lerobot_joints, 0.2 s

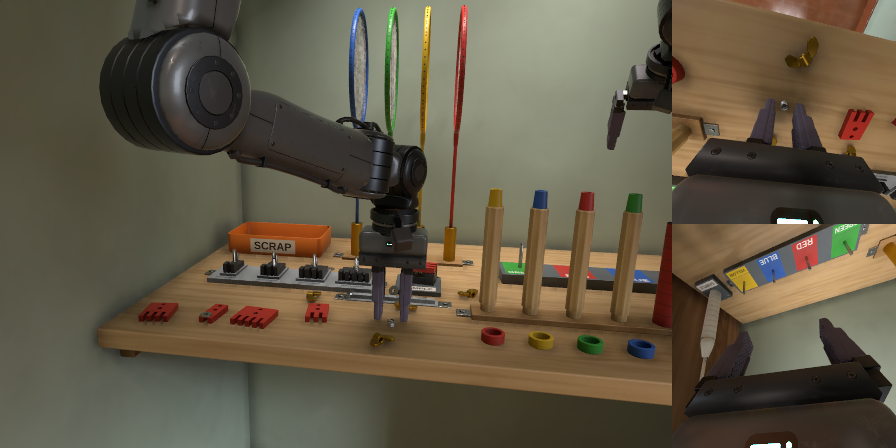R joints -2 18 1 123 -70 -79 88, 460 -256 268, 57 -8 -82, 16 99 2, 94. L joints -19 10 -25 101 -3 -80 29, 271 130 24, 0 0 -100, 0 100 0, 27. Torso joints 533. Base. Camera -450 80 318, 96 18 -22, 19 -98 1
{"right_j1.pos": -1.8, "right_j2.pos": 17.9, "right_j3.pos": 0.6, "right_j4.pos": 123.2, "right_j5.pos": -69.5, "right_j6.pos": -79.0, "right_j7.pos": 87.6, "right_grip.pos": 100, "left_j1.pos": -18.5, "left_j2.pos": 9.9, "left_j3.pos": -25.3, "left_j4.pos": 100.5, "left_j5.pos": -2.6, "left_j6.pos": -79.6, "left_j7.pos": 29.5, "left_grip.pos": 29, "t1.pos": 533.1, "forward.pos": 0.0, "left.pos": 0.0, "turn_left.pos": 0.0}

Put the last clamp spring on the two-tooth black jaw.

{"right_j1.pos": -1.8, "right_j2.pos": 18.0, "right_j3.pos": 0.5, "right_j4.pos": 123.2, "right_j5.pos": -69.5, "right_j6.pos": -79.0, "right_j7.pos": 87.6, "right_grip.pos": 100, "left_j1.pos": -18.2, "left_j2.pos": 9.8, "left_j3.pos": -25.5, "left_j4.pos": 98.8, "left_j5.pos": -2.5, "left_j6.pos": -78.1, "left_j7.pos": 29.5, "left_grip.pos": 29, "t1.pos": 533.1, "forward.pos": 0.1, "left.pos": 0.0, "turn_left.pos": 0.0}
